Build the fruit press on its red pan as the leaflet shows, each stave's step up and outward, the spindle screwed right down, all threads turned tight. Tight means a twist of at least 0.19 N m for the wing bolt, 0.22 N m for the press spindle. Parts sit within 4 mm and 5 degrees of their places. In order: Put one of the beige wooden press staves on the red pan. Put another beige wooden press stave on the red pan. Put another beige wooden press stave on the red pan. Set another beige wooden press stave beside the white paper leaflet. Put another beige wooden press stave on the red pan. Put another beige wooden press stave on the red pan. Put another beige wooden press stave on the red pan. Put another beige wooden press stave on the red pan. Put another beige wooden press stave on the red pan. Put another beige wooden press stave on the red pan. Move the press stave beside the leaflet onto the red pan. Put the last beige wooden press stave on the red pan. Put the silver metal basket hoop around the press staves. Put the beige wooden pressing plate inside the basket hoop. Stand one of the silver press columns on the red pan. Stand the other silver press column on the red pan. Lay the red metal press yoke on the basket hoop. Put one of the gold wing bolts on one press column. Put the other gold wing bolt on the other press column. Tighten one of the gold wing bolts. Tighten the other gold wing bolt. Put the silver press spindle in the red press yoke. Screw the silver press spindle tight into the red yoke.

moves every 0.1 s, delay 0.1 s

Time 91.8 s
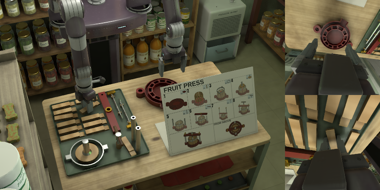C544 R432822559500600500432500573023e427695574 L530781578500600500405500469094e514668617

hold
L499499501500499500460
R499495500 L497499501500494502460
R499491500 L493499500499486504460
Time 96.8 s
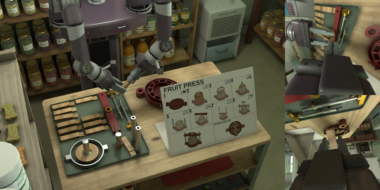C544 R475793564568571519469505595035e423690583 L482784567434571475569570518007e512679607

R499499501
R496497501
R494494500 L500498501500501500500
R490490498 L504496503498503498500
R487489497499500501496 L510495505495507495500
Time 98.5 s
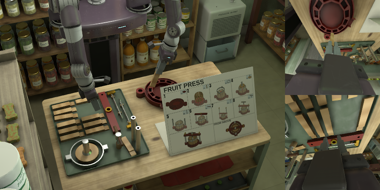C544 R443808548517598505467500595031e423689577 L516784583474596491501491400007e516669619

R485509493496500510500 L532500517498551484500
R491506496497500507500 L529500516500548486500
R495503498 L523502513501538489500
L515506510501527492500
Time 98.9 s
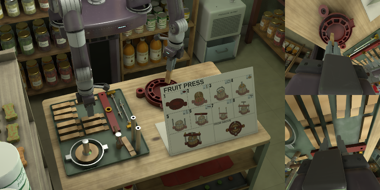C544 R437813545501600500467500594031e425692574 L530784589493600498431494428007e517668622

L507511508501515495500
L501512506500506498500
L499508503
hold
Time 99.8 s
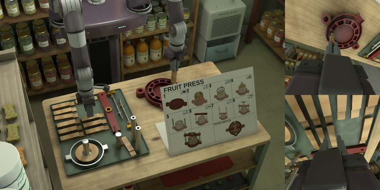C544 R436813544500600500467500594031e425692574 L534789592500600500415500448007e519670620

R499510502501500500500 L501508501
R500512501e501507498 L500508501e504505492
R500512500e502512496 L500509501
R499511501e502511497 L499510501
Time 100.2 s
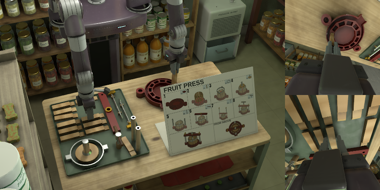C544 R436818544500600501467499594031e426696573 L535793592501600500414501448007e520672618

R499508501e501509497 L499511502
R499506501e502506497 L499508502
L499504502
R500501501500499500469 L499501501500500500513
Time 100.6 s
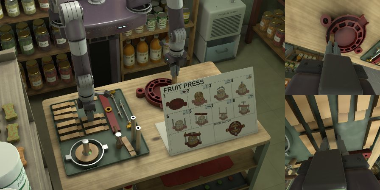C544 R436822544500600501467499594031e426699571 L535797592501600499414501448007e521676616

hold
hold
hold
R499498501 L500498501
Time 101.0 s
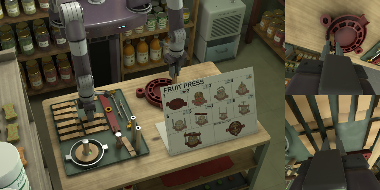C544 R436822544500600501466499594023e426700571 L535798592501600500414501448020e521676616

R499493501 L500492501
R500487501 L499485500500500500504
R503483503500500498500 L496479499500500502500
R509480506501500495500 L491477498499501504500
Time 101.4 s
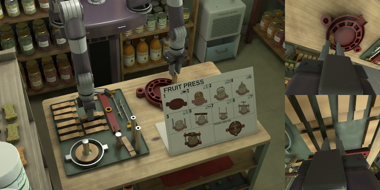C544 R437818544501600501466499594023e426698572 L534794592501600500414500448024e520674617

R518481512503501490500 L483482493497503508500
R528481516505501484500 L473487487495505512500
R537479521507500478500 L460489481492506518500
R545475524508500474500 L449488475489507523500
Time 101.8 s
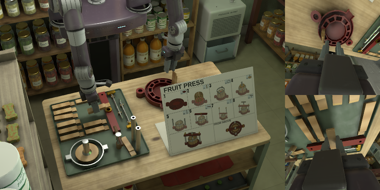C544 R446810550518598505467501595023e425691575 L526787588487599495413486453024e518669621

R548472526508500472500 L443486472486508526500
R547471525507500471500 L442485471485509527500
R541474522506500474500 L447485473485508525500
R533478517505500479500 L455487477487506521500
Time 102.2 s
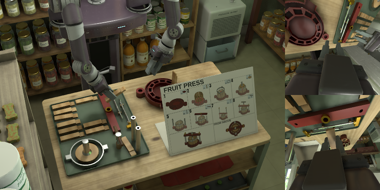C544 R465799560553583515468504595023e423688581 L502781577452586482420449469024e516671619

R523484513504500485500 L468490484490504516500
R515489509503500490500 L479493491493502511500
R507495505502500495500 L489496497
L496499500
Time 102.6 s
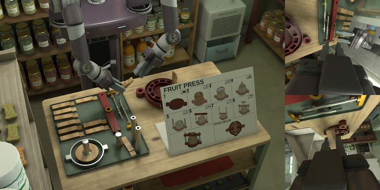C544 R475793564568571518469505595023e423689583 L490778570435572475431431481024e515676616

hold
R499499501
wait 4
R500499502
hold
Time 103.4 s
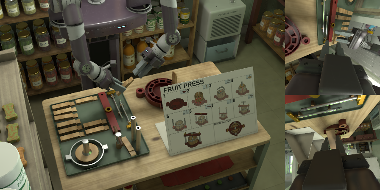C544 R475793564568571519469505595023e423690582 L489778570434571475431430481024e515676616

hold
hold
L495502500
L490505498500501501500
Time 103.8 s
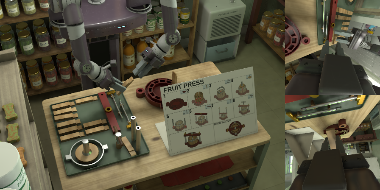C544 R475793565568571519469505595023e424689583 L489778570435571475431430481024e515676616

R499500501 L486508496
L485509495500500501500
L487509497
L491507498
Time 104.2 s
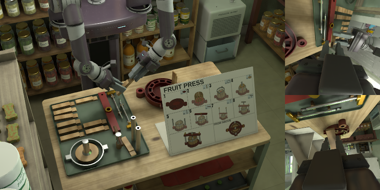C544 R475793565568571519469505595023e424690582 L484782568433570476432429481024e513679613

L496503499
L498501501499500500476
hold
L500499501
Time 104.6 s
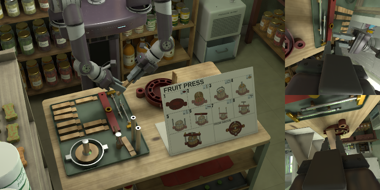C544 R475793565568571519469505595023e424690582 L482783568433570475432429481007e511681612

hold
R500499501500500500512
hold
hold
hold
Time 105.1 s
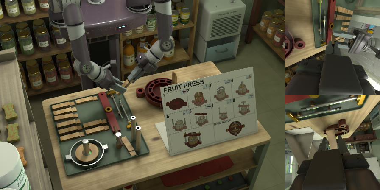C544 R475793565568571519469504595035e424690583 L482783568433570475432429481007e511681612

R499499501
R497496500
R494493499 L500499501501499500500
R490491498 L504497503503497500500
R486490497500500501496 L509495504507493500500
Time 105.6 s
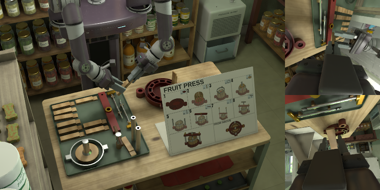C544 R474792564568571519469505595035e423688583 L482783568433570475432429481007e511681612

R482493495499500503500 L517496506516483500500
R479500493498500505500 L522498508525473499500
R475506489498500508500 L527500508531465499500
R470512487497500511500 L530501509534459498500
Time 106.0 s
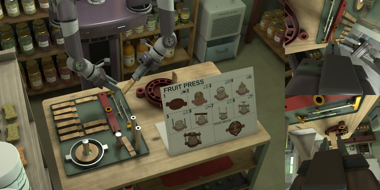C544 R466790562566573518469505595031e418685583 L489782570439576477440437450007e513677614

R464515484496500514500 L532501510534455497500
R461517482496500515500 L532500510532453496500
R459517481496500515500 L532500510529451495500
R459517482496500516500 L532500510527450494500
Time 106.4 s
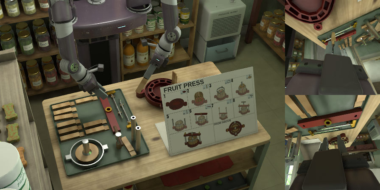C544 R452796555551585514468503595031e414685580 L502783573456588483489476404007e515672615

R459517481495500516500 L532500511524449493500
R459517481495500516500 L533500511521448491500
R459517481495500516500 L533500511518447490500
R459516481495500516500 L532500511516447489500
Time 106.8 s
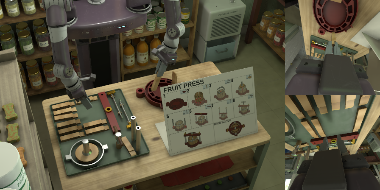C544 R434803547531595509468502595031e411688576 L516783577475596490559507419007e516668617

R461515482496500515500 L530499510513450489500
R465513484496500514500 L528501509509455490500
R471511487496500512500 L524507510506466492500
R477508489497500509500 L520513511504478494500
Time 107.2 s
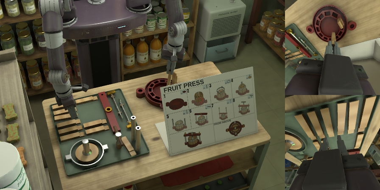C544 R418810539511599504467500595031e408692572 L529783581494600497598505481007e517668617

R483506493498500506500 L515516511502489496500
R489503496498500505500 L510515509
R495501499499500503500 L505509505
hold
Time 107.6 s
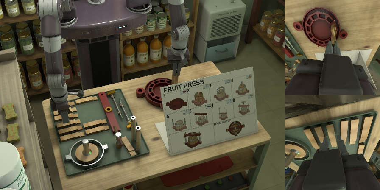C544 R410813535501600501467500595031e407694570 L536789584500600500600500502007e520671615

hold
hold
hold
R500505500 L501502501
R500511500 L502506501
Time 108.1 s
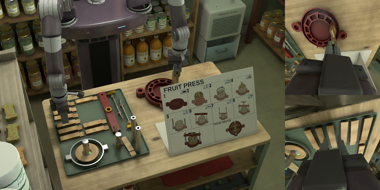C544 R410813535500600500467500595031e407694570 L536790585500600500600500501007e521672615

R500514500500499500500 L502509500
R499514500 L501511501
R499512500 L500512502
R500509501 L500511501
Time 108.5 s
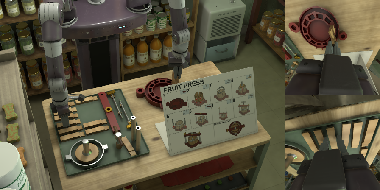C544 R410819535500600501467499594031e407699568 L537794584500600500600500501007e522675613

R500505502 L500506501
R500501501499500500469 L500502501500499500513
hold
hold
